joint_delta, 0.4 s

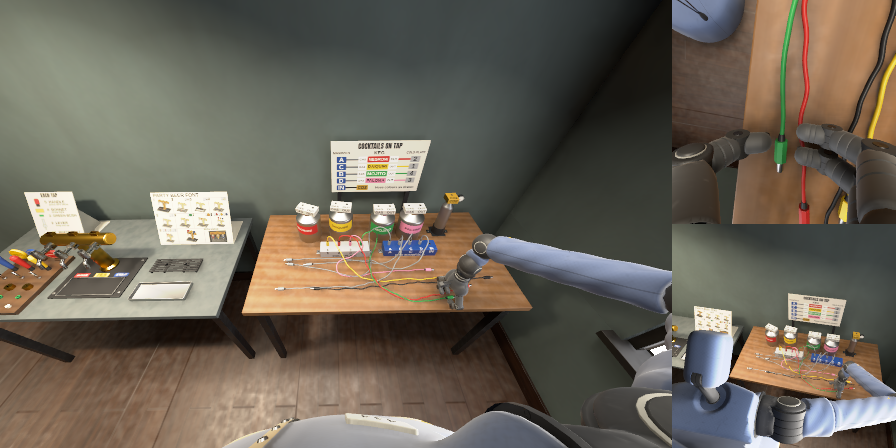R joints 46 65 -79 91 -60 -18 106, 602 -558 5, 1 0 -100, 100 7 1, 27, tips 0 -26 158, 15 23 159, -15 24 159. Torso joints 931. Base. Camera 137 -15 971, 72 -5 -70, -8 -100 0

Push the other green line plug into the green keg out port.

R499498499496500500499497t500504500i500498502m500497502 B500500500
